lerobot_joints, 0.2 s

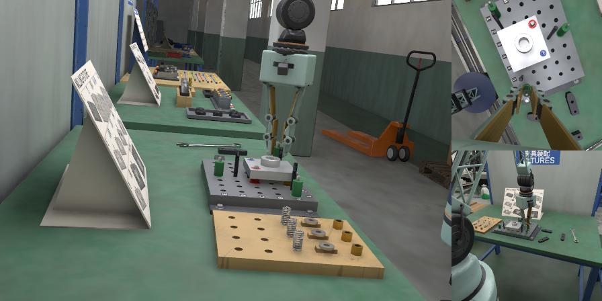R joints 1 37 124 0 19 -61, 650 -10 78, 0 0 -100, 87 -50 0, 21. Torso joints 161. Camera 944 1317 351, -12 -97 -22, -99 10 10
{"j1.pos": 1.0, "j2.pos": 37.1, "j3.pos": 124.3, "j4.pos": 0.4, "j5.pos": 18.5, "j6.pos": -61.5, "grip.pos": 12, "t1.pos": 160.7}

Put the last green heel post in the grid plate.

{"j1.pos": 1.0, "j2.pos": 37.6, "j3.pos": 124.3, "j4.pos": 0.3, "j5.pos": 18.1, "j6.pos": -61.4, "grip.pos": 10, "t1.pos": 160.7}
